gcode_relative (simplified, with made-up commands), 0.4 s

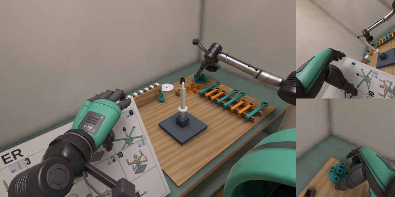R 690 -376 67, 46 7 -89, 16 -99 1, 58, tips 15 -3 125, 15 96 125, 6 43 74, -10 40 66, -21 39 60. L 406 250 266, 54 -39 -74, -34 70 -62, 96, tips 15 12 123, 21 -106 124, 4 -106 125, -13 -107 122, -28 -104 102. Base. Camera 75 360 565, 70 -43 -57, -57 -82 -9

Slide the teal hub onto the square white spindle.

T1 G91 G1 X1.1 Y-0.1 Z-5.1 A0.0 B0.0 C0.0 S57.6
